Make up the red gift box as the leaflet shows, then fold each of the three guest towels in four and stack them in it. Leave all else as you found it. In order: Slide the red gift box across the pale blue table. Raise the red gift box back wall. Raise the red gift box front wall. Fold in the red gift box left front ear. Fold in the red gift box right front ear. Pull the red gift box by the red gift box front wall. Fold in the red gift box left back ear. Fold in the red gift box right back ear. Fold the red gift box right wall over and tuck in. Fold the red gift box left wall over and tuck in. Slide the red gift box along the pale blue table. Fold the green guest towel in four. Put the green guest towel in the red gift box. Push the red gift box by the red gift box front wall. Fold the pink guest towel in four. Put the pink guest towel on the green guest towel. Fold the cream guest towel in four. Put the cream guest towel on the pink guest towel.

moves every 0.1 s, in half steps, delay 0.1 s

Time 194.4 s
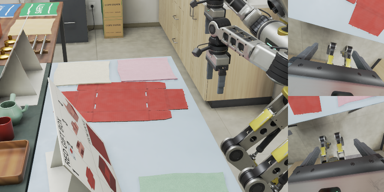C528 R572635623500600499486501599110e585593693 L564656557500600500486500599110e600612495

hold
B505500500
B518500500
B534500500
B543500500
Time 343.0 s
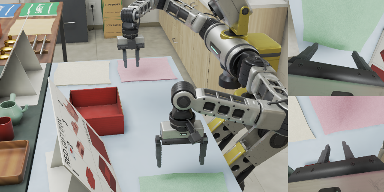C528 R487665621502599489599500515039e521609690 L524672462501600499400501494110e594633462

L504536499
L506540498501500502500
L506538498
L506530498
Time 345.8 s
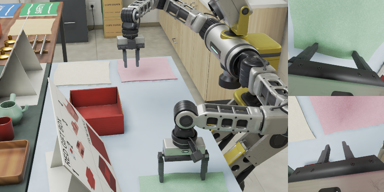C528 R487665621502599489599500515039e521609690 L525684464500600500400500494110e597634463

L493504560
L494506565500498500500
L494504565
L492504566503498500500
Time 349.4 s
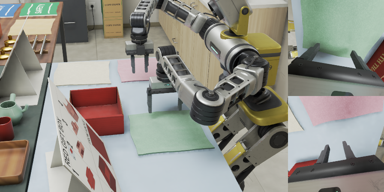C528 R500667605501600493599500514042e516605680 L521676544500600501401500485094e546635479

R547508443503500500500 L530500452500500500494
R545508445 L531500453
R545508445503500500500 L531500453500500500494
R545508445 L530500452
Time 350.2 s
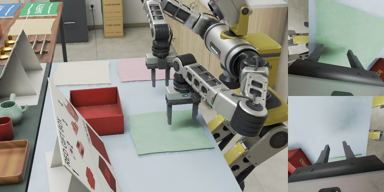C528 R519670582501600497599500514042e511598653 L534676524500600501401500485070e573635465

R547508443 L531500453500500500494
R547508443501500502500 L530498452
R545508445503500500500 L530498452499500498494
R545508445 L531502453
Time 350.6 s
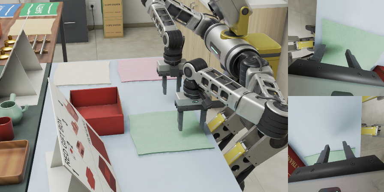C528 R529672570500600499599500514042e512597637 L540676514500600501401500485058e590634462

R543514446 L530506455500500500494
R537528454501500502500 L525518461
R529540463 L520532471500500500494
R520542473 L515534480
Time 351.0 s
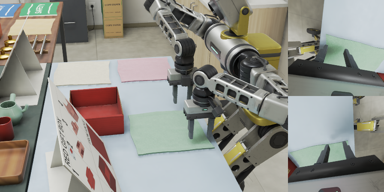C528 R538679559500600500599500514042e515599623 L546681505500600501401500486046e605633463

R513534484 L511528488
R506518492 L506516495
R503506497
L500500500500500500497
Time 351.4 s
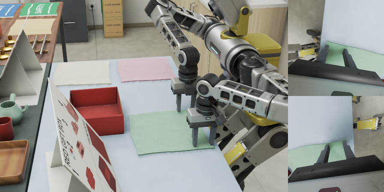C528 R539683557500600500599500514042e515601620 L547684504500600501401500486043e608632464

hold
hold
R499502498
R499506493 L500502500
R501508492 L500504500
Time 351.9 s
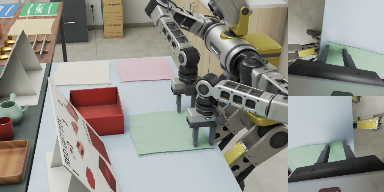C528 R539683556500600500599500514042e515602619 L547684504499600501401500486043e608632464

R502508496 L500506500
R502506499
R500504500
hold
L500504500
hold
R500504500
R500504500500500500497 L500504500500500500496
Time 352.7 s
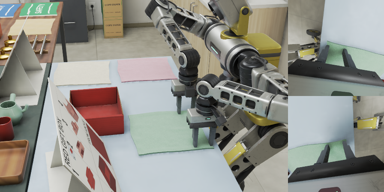C528 R539684556500600500599500514042e515602618 L547684504499600501401499486043e608632464

hold
R500504500502500499497 L500504500500500497497
R500504500502500499497
L500506500500500500500
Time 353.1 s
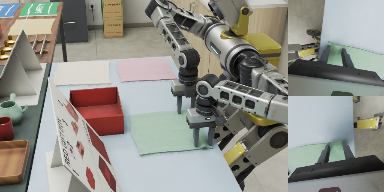C528 R539684556500600500599500514036e515603618 L547684504500600501401500486036e608632464

hold
R500504500500500500497 L500504500500500500497
hold
R500504500500500500497
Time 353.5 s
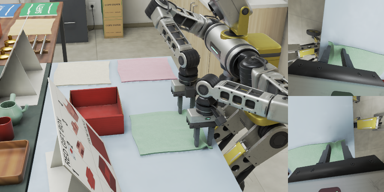C528 R539684556500600500599500514031e515603618 L547684504500600500401500485033e608632464

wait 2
R500502500 L500506500
hold
R500504500
R500504500500500500503 L500504500
hold
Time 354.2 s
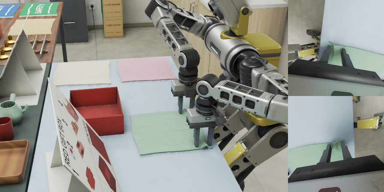C528 R539684556500600500599500514034e515602618 L547684504500600500401500485033e608632464

R500504500
R500504500500500500497 L500506500
hold
hold
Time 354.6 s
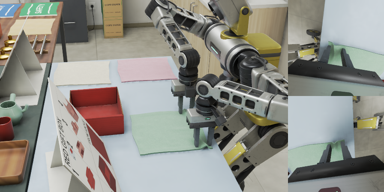C528 R539684556500600500599500514031e515602618 L547684504500600500401500485033e608632464

hold
L500504500
hold
R500504500500500500503
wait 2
R500504500502500499497
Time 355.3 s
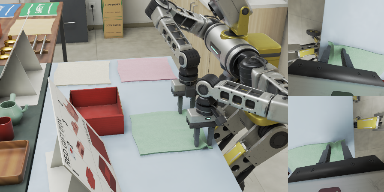C528 R539684556500600500599500514034e515602618 L547684504500600500401500485033e608632464

L500506500
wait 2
L500504500
hold
R500504500500500500503
hold
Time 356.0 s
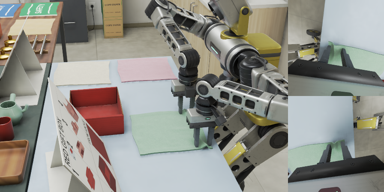C528 R539684556500600500599500514033e515603618 L547684504500600500401500485033e608632464

hold
R500504500500500500497 L500506500
hold
hold
L500504500
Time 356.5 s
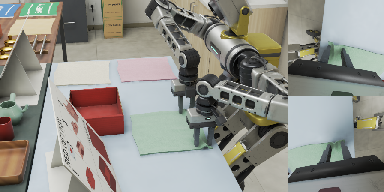C528 R539684556500600500599500514031e515602618 L547684504500600500401500485033e608632464

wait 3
R500504500500500500503 L500506500
hold
R498506501500500500497
hold
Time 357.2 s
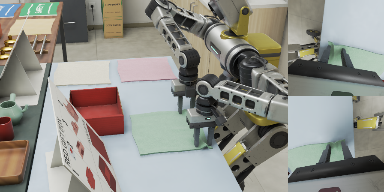C528 R539684556500600499599500514031e515602618 L547684504500600500401500485033e608632464

R500504500 L500504500
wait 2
L500506500
R498504501502500499503
hold
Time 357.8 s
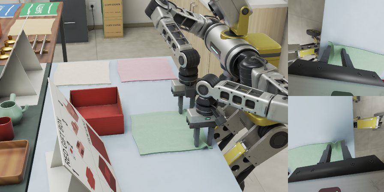C528 R539684556500600500599500514034e515603618 L547684504500600500401500485033e608632464

hold
R500504500500500500497
R500506500
hold
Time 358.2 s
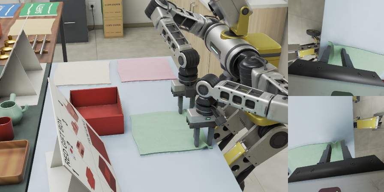C528 R539684556500600500599500514031e515603618 L547684504500600500401500485033e608632464

R500504500501500502497 L500504500502500499494
hold
R500504500500498500497 L500506500
hold
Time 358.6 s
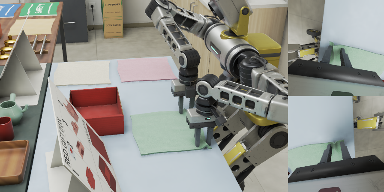C528 R539684556500600500599500514025e515602618 L547684504500600501401500485027e608632464

R500506500500500500497 L500506500500500500495
hold
R498504501 L502506499500500500497
hold
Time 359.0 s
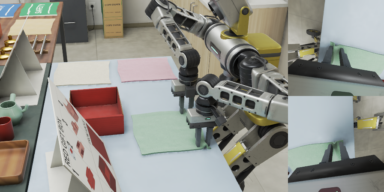C528 R539684556500600500599500514022e515602618 L547684504499600501401499485020e608632464

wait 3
L500504500
L500504500499500498503
L502506499
hold
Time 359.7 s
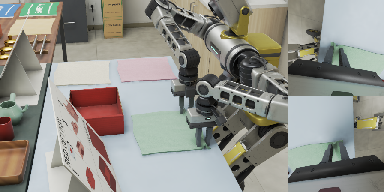C528 R539684556500600500599500515022e515602618 L547684504499600500401500485022e608632464

L500506500502500499497
hold
hold
hold
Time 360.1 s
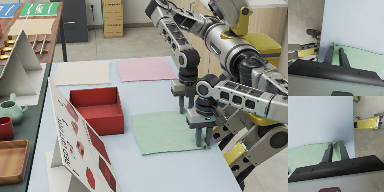C528 R539684556500600499599500514022e515602618 L547684504500600501401500485020e608632464

L500504500
R500506500
L500504500500500500503
R500504500
L502504499500500500497
hold
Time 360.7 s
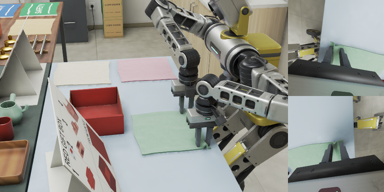C528 R539684556500600500599500514022e515602618 L547684504499600501401499485020e608632464

L500504500
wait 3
L500504500499502498503
hold
L500506500502500499497
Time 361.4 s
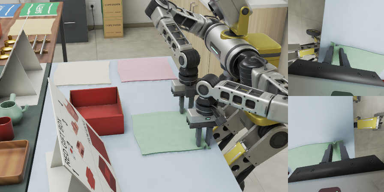C528 R539684556500600500599500514022e515602618 L547684504500600500401500486023e608632464

hold
hold
hold
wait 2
L500504500500500500503
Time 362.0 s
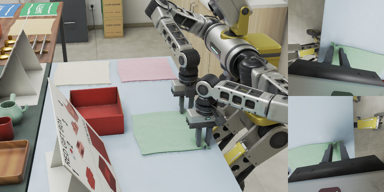C528 R539684556500600500599500514022e515602618 L547684504500600501401500485021e608632464

hold
L500506500500500500497
hold
hold
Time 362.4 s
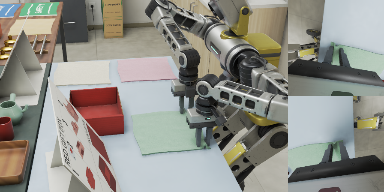C528 R539684556500600500599501514022e515602618 L547684504499600501401500485020e608632464

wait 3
L502506499500500500503
hold
hold
L500506500500500497497
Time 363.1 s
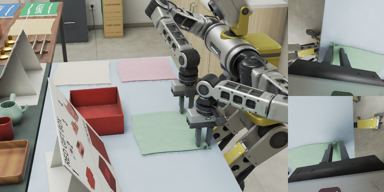C528 R539684556500600500599501514022e515602618 L547684504499600501401499485023e608632464

hold
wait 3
L502504499
R500504500502500499494 L500504500500500500496
L500506500
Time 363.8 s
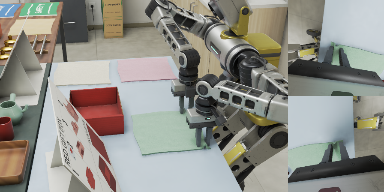C528 R539684556500600500599500514022e515603618 L547684504500600501401500485020e608632464

hold
hold
R500506500500500500494 L502506499502502499495
hold
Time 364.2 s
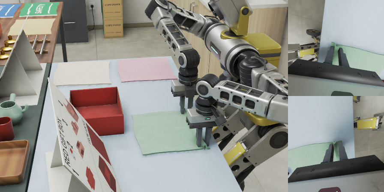C528 R539684556500600500599500514011e515603618 L547684504500600501401500485012e608632464

hold
hold
R501504502500500500497 L500504500499500498495
R501504502500500500504
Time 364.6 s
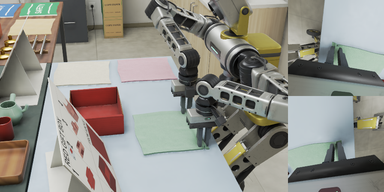C528 R539684556500600500599500514009e515602618 L547684504500600501401500486009e608632464

L500506500500500500500
hold
R500504500502500499490 L500504500500500500495
R500506500
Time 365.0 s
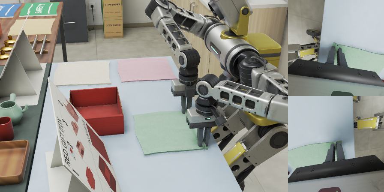C528 R540684556500600500599500514005e515602618 L547684504500600501401500485005e608632464

L502506499
R498506501
R498504501
hold
hold
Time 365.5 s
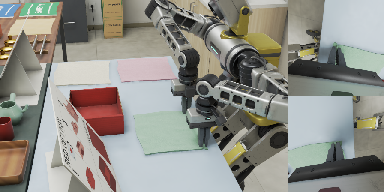C528 R539684556500600500599500514004e515603618 L547684504499600501401499486005e608632464

hold
L500504500
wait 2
R497496500 L499494498
R494486499501500502500 L494484499500500497500
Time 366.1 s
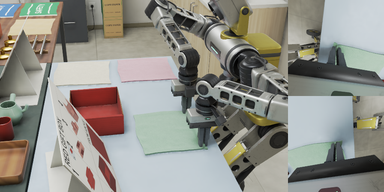C528 R539684556500600500599500514004e515602619 L547684504500600500401500485005e608632464

R489474499 L489472499
R485466497 L483464498
R480462498 L479464497
R475464498 L475468495
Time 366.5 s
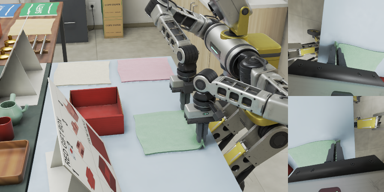C528 R537677555500600500599500514004e515600621 L544677503501600501401501485005e603633463

R471468496 L471470496
R469472494 L466472494
R465478495 L464476494
R461482493 L462480495
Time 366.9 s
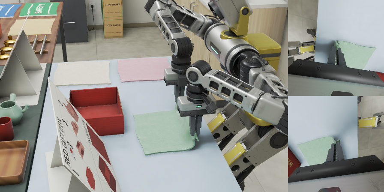C528 R530671554500600500599500514004e515600623 L538671502501600501401501485005e594633462

R459486495 L459486495
R459490495 L458490493498500501500
R458494493 L458496493
R458500493 L458502493
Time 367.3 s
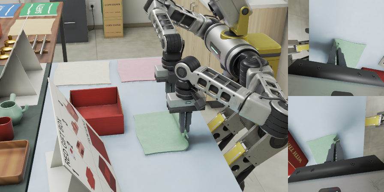C528 R520668553500600500599500514004e513601624 L528668501500600500401501485005e585634463

R459506495 L461508493
R461512493 L461512493
R464516494 L462516495
R468520496 L465520495
